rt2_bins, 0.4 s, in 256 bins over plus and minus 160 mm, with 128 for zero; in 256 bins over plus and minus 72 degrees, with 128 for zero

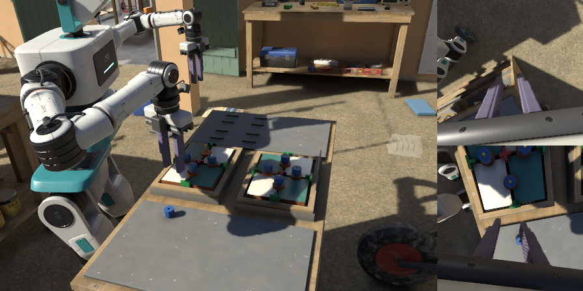R 373 -269 117, 0 1 -100, 81 -58 -1, 39. L 377 411 126, 0 0 -100, 60 80 0, 29. Camera 556 -1146 659, -6 87 -48, 100 4 -4

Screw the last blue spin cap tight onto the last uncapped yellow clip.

0 124 87 117 127 128 191 177 128 128 128 128 128 128 197
